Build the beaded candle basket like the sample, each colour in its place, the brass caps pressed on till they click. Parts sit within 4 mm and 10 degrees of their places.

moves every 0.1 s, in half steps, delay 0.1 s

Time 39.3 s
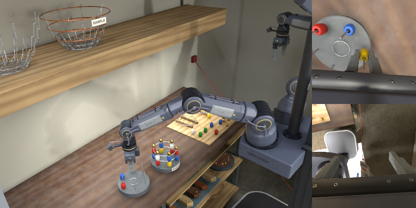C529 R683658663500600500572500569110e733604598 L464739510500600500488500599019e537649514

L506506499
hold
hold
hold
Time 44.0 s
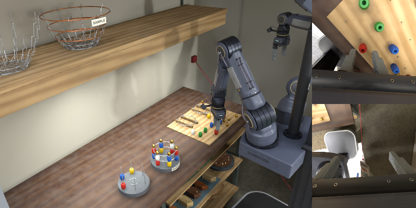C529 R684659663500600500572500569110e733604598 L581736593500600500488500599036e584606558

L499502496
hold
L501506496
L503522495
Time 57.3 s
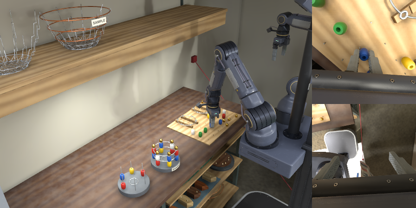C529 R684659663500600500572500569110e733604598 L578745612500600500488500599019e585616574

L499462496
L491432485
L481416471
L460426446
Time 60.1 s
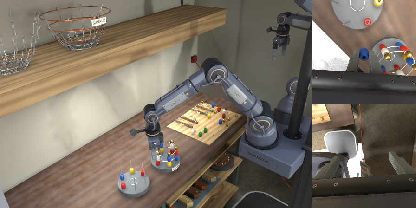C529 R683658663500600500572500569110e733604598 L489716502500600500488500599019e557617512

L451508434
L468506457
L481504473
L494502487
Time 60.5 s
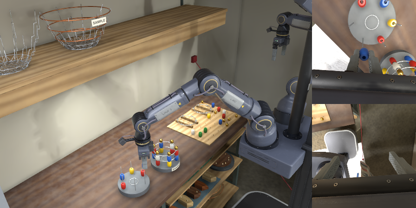C529 R683658662500600500572500569110e733604598 L481717492500600500488500599019e551625508

hold
hold
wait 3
L504500501
hold
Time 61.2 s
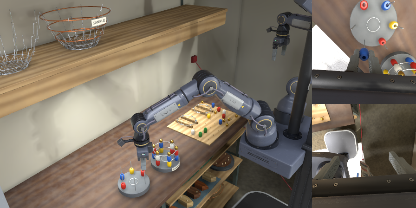C529 R683658663500600500572500569110e733604598 L480717492500600500488500599019e551625508

L504500501
hold
hold
L504514499
L504530501
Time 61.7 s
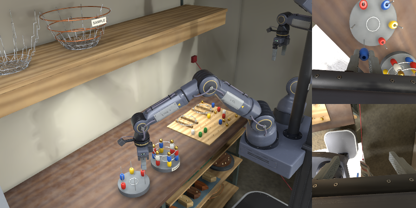C529 R683658663500600500572500569110e733604598 L481718492500600500488500599019e551625508

L504550501
L504566499
L504580499
L504582499
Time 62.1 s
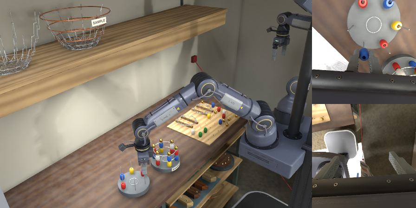C529 R683658663500600500572500569110e733604598 L481728492500600500488500599019e547630508

L504566499
L504542499500500500517
L502518498
L502506500
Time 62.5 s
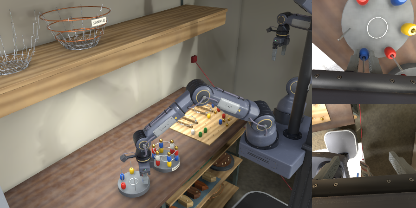C529 R683658663500600500572500569110e733604598 L481740492501600500488500599019e544636508

hold
L504500499
hold
hold
hold
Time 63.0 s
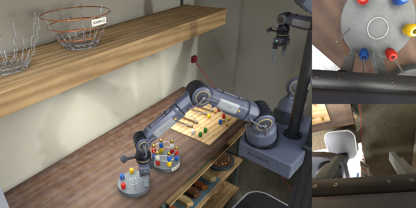C529 R683658663500600500572500569110e733604598 L481740492500600500488500599036e544636507

L502480500
L502456500
L502422500
L507402503
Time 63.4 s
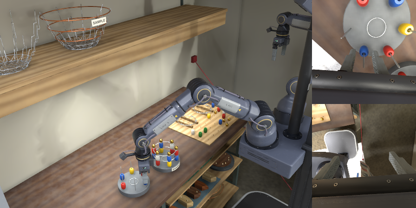C529 R683658663500600500572500569110e733604598 L481732492500600500488500599036e547631508

L520400523500502500500
L537418546500506500500
L552452574500512500500
L561484589500518500500
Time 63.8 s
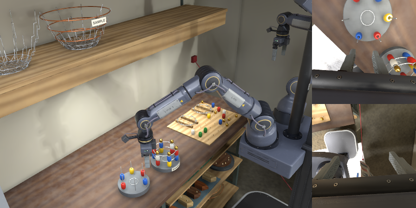C529 R684658663500600500572500569110e733604598 L487715501500600500492500600036e557618511

L566502598500520500500
L569504599500520500500
L568504597500520500500
L568504597502520500500
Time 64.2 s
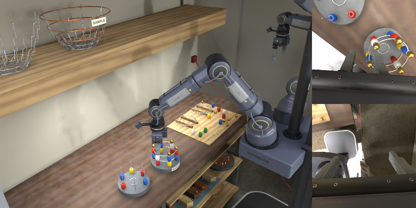C529 R684658663500600500572500569110e733604598 L500715521499600499507501600036e565609516

L569504599502522500500
L568504595500520498500
L568504595500520498500
L568504597500520500500
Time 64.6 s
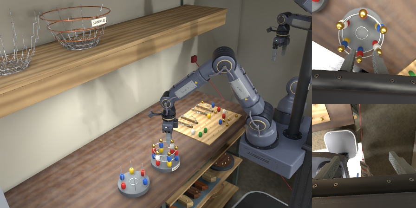C529 R684658663500600500572500569110e733604598 L514716542500600500521500598036e571605519

L569506599502522500500
L567510600502522500500
L566514596500520500500
L566518598500520500500
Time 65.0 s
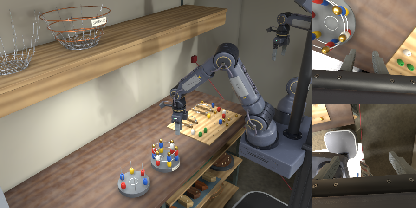C529 R684658663500600500572500569110e733604598 L528718562500600500536500593036e574603525

L568518595500520500500
L568520597502520500500
L566520596502520500500
L566520598500522500500
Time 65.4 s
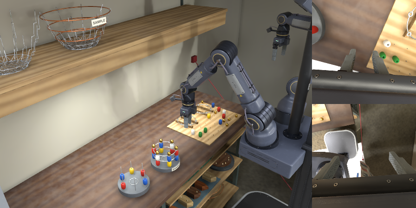C529 R684658663500600500572500569110e733604598 L541721583500600500549500587036e573605537

L566520596500522500500
L566518596502520500500e490530579
L568520595502520500500
L566520596500520500500
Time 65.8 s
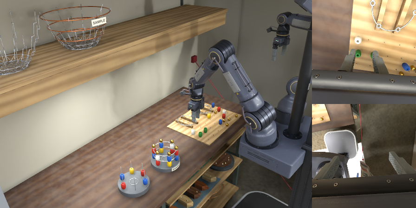C529 R684658663500600500572500569110e733604598 L555725603500600500562500579036e574608551

L566520594500520500500
L566520596502520500500
L566520594502520500500
L563522592502520500500
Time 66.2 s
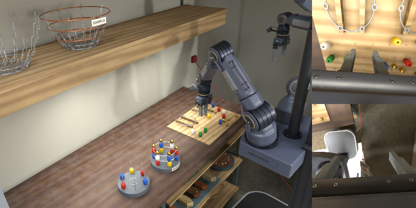C529 R684659663500600500572500569110e733604598 L568729623500600500572500569036e578614567

L557526581500518500500
L544530563500516500500
L529530539
L515524518502506500500
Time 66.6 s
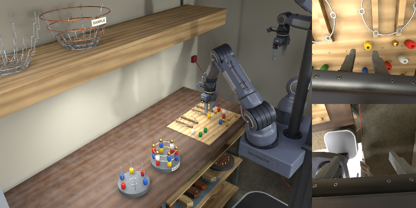C529 R684659663500600500572500569110e733604598 L578735638500600499579501561036e582622579

L505514503
hold
hold
hold
L499500496
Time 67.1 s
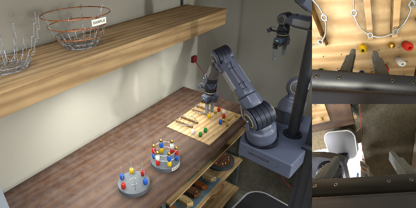C529 R684659663500600500572500569110e733604598 L578736639500600500580500560036e582623580

hold
L497500494
L497500492
hold
hold
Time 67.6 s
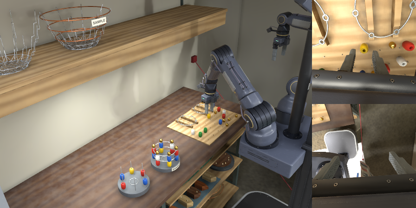C529 R684659663500600500572500569110e733604598 L578736638500600500580500560036e582623579

hold
L502522498
L501542496
L499548496
L499538496
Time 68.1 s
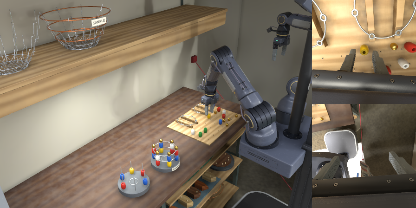C529 R684659663500600500572500569110e733604598 L578742638500600500580500560036e581626582

L501520496
hold
L502500498
L502500498500500500474
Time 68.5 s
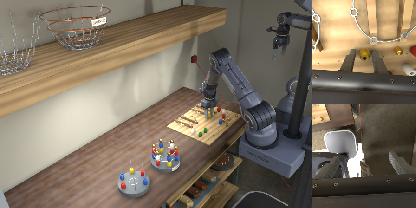C529 R684659663500600500572500569110e733604598 L578745638500600500580500560036e581628583

hold
hold
hold
hold
hold
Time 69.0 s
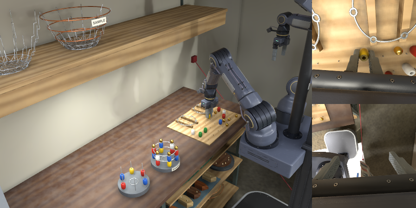C529 R684659663500600500572500569110e733604598 L578745638500600500580500560020e581628583

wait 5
L502502498
hold
hold
L501484496
L499462494
L493432485
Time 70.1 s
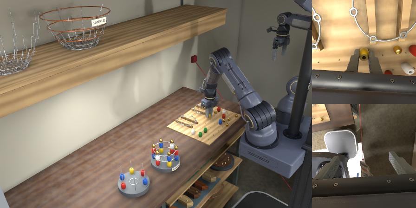C529 R684659663500600500572500569110e733604598 L578742638500600500580500560019e581625581

L482418469
L463426444
L447450420
L439470407
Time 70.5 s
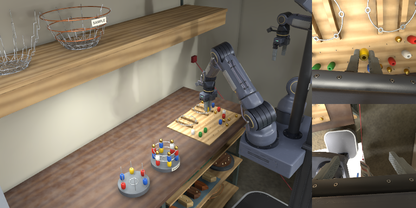C529 R684659663500600500572500569110e733604598 L571727628500600500580500560019e579615568

L436478406
L438480406
L436480404
L436480406
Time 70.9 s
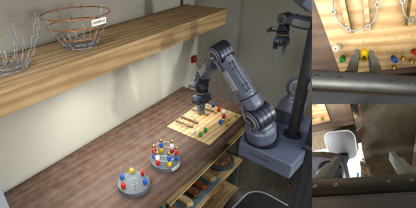C529 R684659663500600500572500569110e733604598 L558722609500600500580500560019e574608552

L436480406
L438480406
L438480406
L438480406
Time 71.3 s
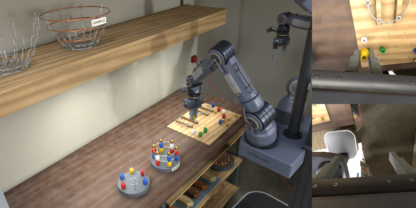C529 R684658663500600500572500569110e733604598 L544718590500600500580500560019e572605537

L436480406
L439480407
L438480406
L438482406
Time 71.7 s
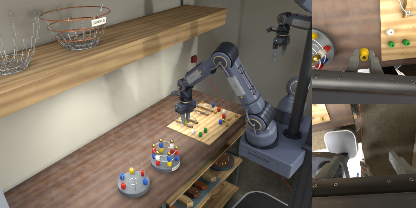C529 R684658663500600500572500569110e733604598 L531714570500600500580500560019e573603524

L436486406
L436492406
L435496402
L438502406
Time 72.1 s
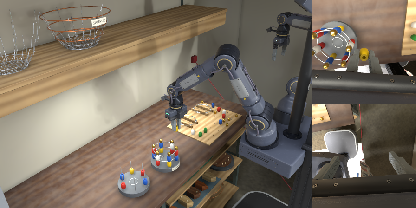C529 R684658663500600500572500569110e733604598 L518711551500600500580500560019e573604517

L438508406
L436510404
L436510406
L436510404
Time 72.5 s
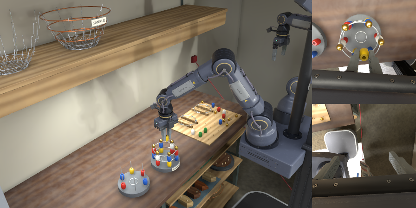C529 R684658663500600500572500569110e733604598 L504713532500600500580500560019e568608514

L438510404
L438510404
L439508407
L438508406
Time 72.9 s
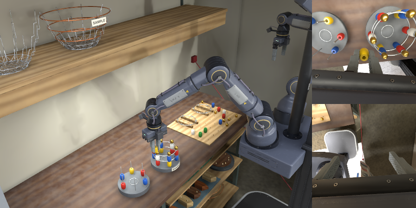C529 R684658663500600500572500569110e733604598 L491714512501600500580499560019e560615510

L438510406
L438510406
L441510409
L447508418
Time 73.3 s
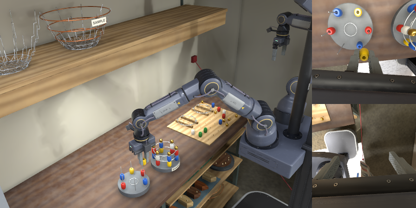C529 R683658663500600500572500569110e733604598 L476716490501600500580499560019e550627504

L458506434
L471504454
L484502470
L496500489
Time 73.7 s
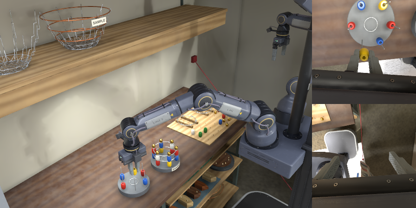C529 R683658662500600500572500569110e733604598 L470717482500600500580500560019e545638500

L501500496
hold
hold
L504514501
L506530501
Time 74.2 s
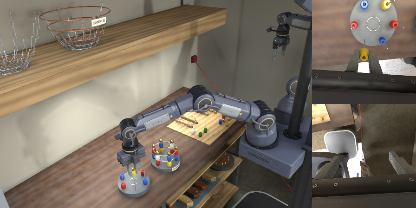C529 R683658662500600500572500569110e733604598 L470717482500600500580500560019e545639500

L506552499
L504564499
L504576499
L504580499
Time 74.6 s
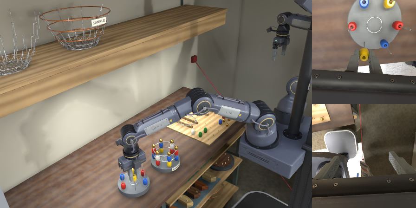C529 R683658663500600500572500569110e733604598 L470728482500600500580500560019e542644499

L504566499
L504542499500500502516
L504518499
hold
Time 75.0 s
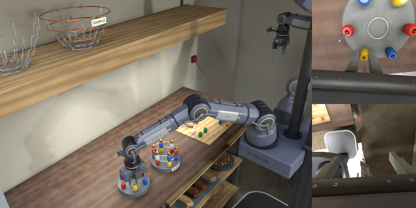C529 R683658663500600500572500569110e733604598 L470740482500600500580500560019e541649499

hold
hold
hold
hold
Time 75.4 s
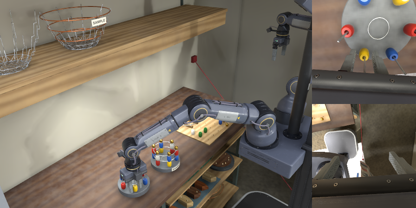C529 R683658662500600500572500569110e733604598 L470740482500600500580500560035e541649499

hold
hold
L504500501
L507500503
L507500503
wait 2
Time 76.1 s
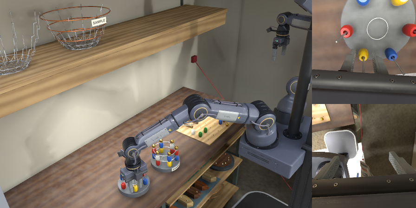C529 R683658663500600500572500569110e733604598 L470740482500600500580500560035e541648499

L504480499
L504456499
L504422499
L507400505500500500540
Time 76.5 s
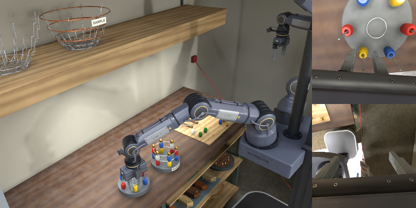C529 R683658662500600500572500569110e733604598 L470735482500600500580500560035e543643499

L514396524500502500540
L527414550500508500540
L543452578500516500540
L552484594500524500527
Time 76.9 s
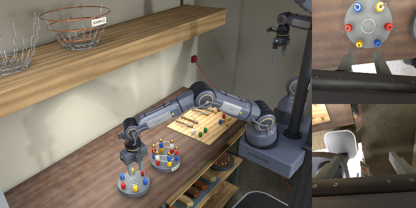C529 R683658662500600500572500569110e733604598 L473715489499600500582501557058e550629503

L555500604500528498500
L556502606500530498500
L556504608500530500500
L553504604502528500500
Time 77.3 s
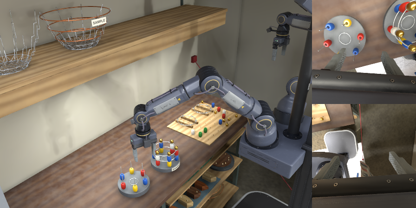C529 R683658663500600500572500569110e733604598 L486715513500600499593501537078e557618510

L554504606502528500500
L556504606500530500500
L555502604500530500500
L553502604500528500500
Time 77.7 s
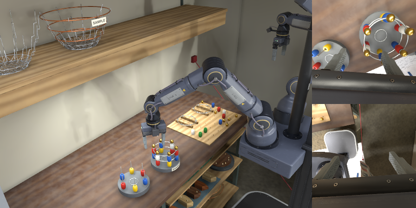C529 R683658663500600500572500569110e733604598 L495716533499600500598501519078e561613515

L553502604500528500500e494504534
L554504608500530500500
L553508604502528498500
L556510606502528498500
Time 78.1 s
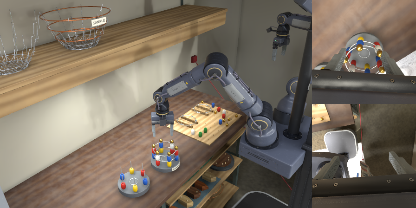C529 R684658663500600500572500569110e733604598 L506716555499600500600501499078e563611521

L555516604500530500500
L553522602500528500500
L553526604500530500500
L551526601500528500500
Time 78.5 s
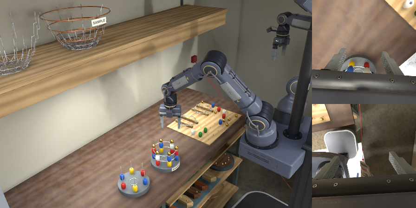C529 R684658663500600500572500569110e733604598 L517720577500600499598500478078e561613531

L553526602502528500500
L553526602502528500500
L553526602502530500500
L553526600500530500500
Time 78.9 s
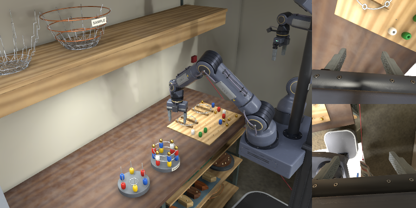C529 R684658663500600500572500569110e733604598 L528725601500600500590500456078e559618544

L553528600500528500500
L550530597500528500500
L544532586502526500500
L536534567502520502500
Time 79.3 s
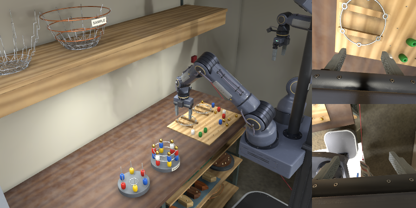C529 R684658663500600500572500569110e733604598 L537731620500600499580499440078e559626559

L521530539502512502500
L514526520500508500500
L503514504
hold
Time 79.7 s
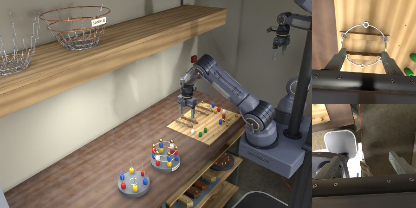C529 R684659663500600500572500569110e733604598 L542736627500600499575499434078e559630565

hold
hold
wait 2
L499502494
hold
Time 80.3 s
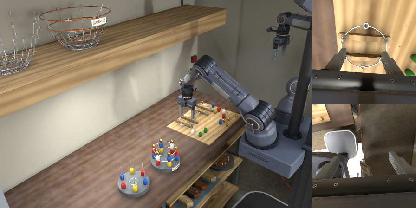C529 R684659663500600500572500569110e733604598 L541736627500600499575500434078e559630565

hold
hold
L501520496502498500500
L499540494
